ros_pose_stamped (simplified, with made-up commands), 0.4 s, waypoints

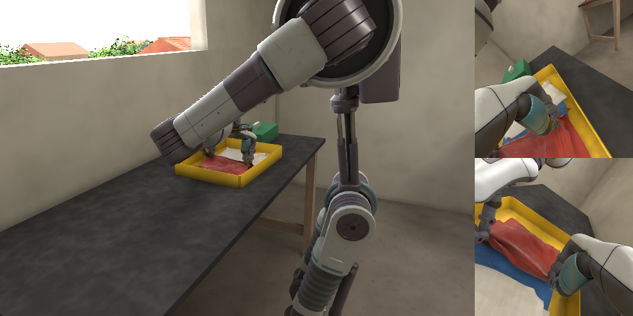R 541 -455 52, 0 0 -100, 24 97 0, 0, tips 18 43 152, 28 59 154, 6 63 153. L 346 -409 52, 0 0 -100, 24 97 -1, 0, tips 20 -45 153, 30 -62 155, 6 -60 152. Base. Camera -16 906 565, 28 -90 -35, -96 -29 -3
right_pose: {position: {x: 0.5413, y: -0.4548, z: 0.0521}, orientation: {x: 0.119, y: 0.993, z: 0.001, w: 0.001}}
right_gripper: {position: 0.0000}
right_thumb: {thumb_x: 0.0183, thumb_y: 0.0431, thumb_z: 0.1520}
right_index: {index_x: 0.0279, index_y: 0.0594, index_z: 0.1536}
right_middle: {middle_x: 0.0060, middle_y: 0.0634, middle_z: 0.1529}
left_pose: {position: {x: 0.3455, y: -0.4090, z: 0.0517}, orientation: {x: -0.122, y: -0.992, z: 0.002, w: 0.001}}
left_gripper: {position: 0.0000}
left_thumb: {thumb_x: 0.0201, thumb_y: -0.0451, thumb_z: 0.1531}
left_index: {index_x: 0.0299, index_y: -0.0616, index_z: 0.1546}
left_middle: {middle_x: 0.0059, middle_y: -0.0597, middle_z: 0.1524}
base: {forward: 0.0000, left: 0.0000, turn_left: 0.000}

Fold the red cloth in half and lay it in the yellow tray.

right_pose: {position: {x: 0.5416, y: -0.4546, z: 0.0511}, orientation: {x: 0.119, y: 0.993, z: 0.001, w: 0.001}}
right_gripper: {position: 0.0056}
right_thumb: {thumb_x: 0.0213, thumb_y: 0.0463, thumb_z: 0.1531}
right_index: {index_x: 0.0300, index_y: 0.0722, index_z: 0.1545}
right_middle: {middle_x: 0.0060, middle_y: 0.0712, middle_z: 0.1542}
left_pose: {position: {x: 0.3457, y: -0.4090, z: 0.0508}, orientation: {x: -0.122, y: -0.992, z: 0.002, w: 0.001}}
left_gripper: {position: 0.0038}
left_thumb: {thumb_x: 0.0212, thumb_y: -0.0467, thumb_z: 0.1531}
left_index: {index_x: 0.0300, index_y: -0.0716, index_z: 0.1548}
left_middle: {middle_x: 0.0059, middle_y: -0.0699, middle_z: 0.1544}
